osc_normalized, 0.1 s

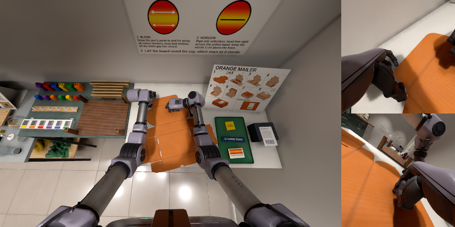R 535 4 15, 2 39 -92, 7 92 39, 0, tips 21 44 80, 20 39 121, 5 43 74, -11 40 66, -27 37 59. L 614 123 0, -20 -18 -96, -97 18 17, 30, tips 16 -15 109, 24 -78 108, 5 -43 74, -11 -40 66, -27 -37 59. Base. Camera 217 -1 780, 36 -1 -93, -2 -100 0

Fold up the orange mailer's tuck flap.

[0.000, 0.000, 0.000, 0.000, 0.000, 0.000, 1.00, 0.000, 0.000, 0.000, 0.000, 0.000, 0.000, 0.000, 0.000, 0.000, 0.000, 0.000, 0.000, 0.000, 0.000, 0.000, -0.013, -0.002, 0.000, 0.000, 0.000, 0.000, 0.36, 0.000, 0.000, 0.000, 0.000, 0.000, 0.000, 0.000, 0.000, 0.000, 0.000, 0.000, 0.000, 0.000, 0.000, 0.000, 0.000, 0.000, 0.000]
